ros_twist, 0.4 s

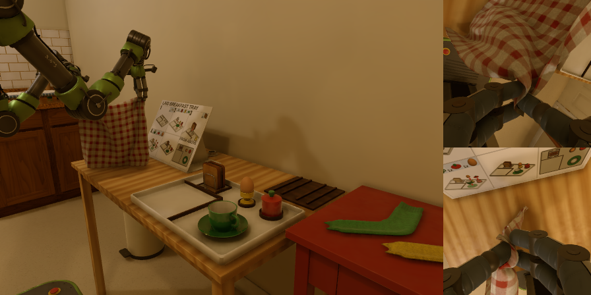R 586 23 1067, 7 -1 -100, -15 -99 0, 0, tips 0 -11 144, 12 1 146, -12 1 145. L 371 138 1065, 2 -49 -87, 31 -82 47, 0, tips 0 9 144, 12 -4 146, -12 -2 146. Base. Camera -33 -1179 1201, 64 72 -27, 74 -67 -2

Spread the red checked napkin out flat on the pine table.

right_twist: {linear: {x: 0.041, y: 0.231, z: 0.067}, angular: {x: -0.01, y: 0.11, z: 0.00}}
right_gripper: {position: 0.000}
right_thumb: {thumb_x: 0.000, thumb_y: 0.000, thumb_z: 0.000}
right_index: {index_x: 0.000, index_y: 0.000, index_z: 0.000}
right_middle: {middle_x: 0.000, middle_y: 0.000, middle_z: 0.000}
left_twist: {linear: {x: 0.000, y: 0.116, z: 0.067}, angular: {x: -0.17, y: 0.02, z: 0.26}}
left_gripper: {position: 0.000}
left_thumb: {thumb_x: 0.000, thumb_y: 0.000, thumb_z: 0.000}
left_index: {index_x: 0.000, index_y: 0.000, index_z: 0.000}
left_middle: {middle_x: 0.000, middle_y: 0.000, middle_z: 0.000}
cmd_vel: {linear: {x: 0.000, y: 0.000}, angular: {z: 0.000}}
